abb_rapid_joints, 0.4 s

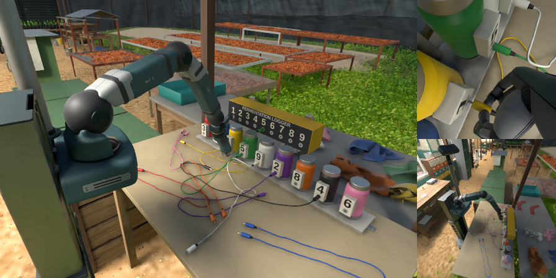R joints -21 67 81 14 120, 655 250 904, 31 68 -67, 6 -72 -70, 0, tips 18 35 106, 18 57 108, 6 40 64. Torso joints 820. Base. Camera 5 -672 1540, 46 76 -46, 85 -52 0
MoveAbsJ [-20.9,67.0,81.3,14.0,120.3], vmax, fine, tool0;
g_MoveTo 0.0;
Set_thumb [17.6,34.9,106.1];
Set_index [18.4,56.7,108.2];
Set_middle [5.5,40.5,64.2];
Set_torso [819.7];
Set_base [0.0,0.0,0.0];

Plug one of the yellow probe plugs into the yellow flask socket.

MoveAbsJ [-20.7,67.9,79.3,15.3,120.1], vmax, fine, tool0;
Set_thumb [20.9,56.7,91.8];
Set_index [23.6,35.9,93.2];
Set_middle [5.5,40.4,64.2];
Set_base [0.1,0.0,0.0];
